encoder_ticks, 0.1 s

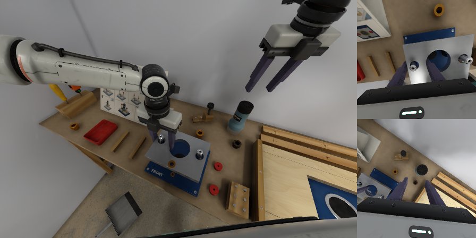R joints 131 58 -108 103 105 -94 48, 465 -310 299, 21 -2 -98, -9 -100 0, 60. L joints 109 15 -110 102 105 -73 52, 405 25 115, 1 1 -100, -50 -87 -1, 61. Torso joints 385. Base. Head -6 47. Camera 150 -8 514, 68 -7 -73, -10 -99 0
3537,2712,821,3225,3243,975,2596,60,3284,2218,796,3209,3239,1220,2635,61,385,0,0,2048,1981,2582

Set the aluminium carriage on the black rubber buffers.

3537,2714,821,3228,3243,976,2597,60,3241,2224,779,3209,3204,1256,2635,51,385,0,0,2048,1981,2581
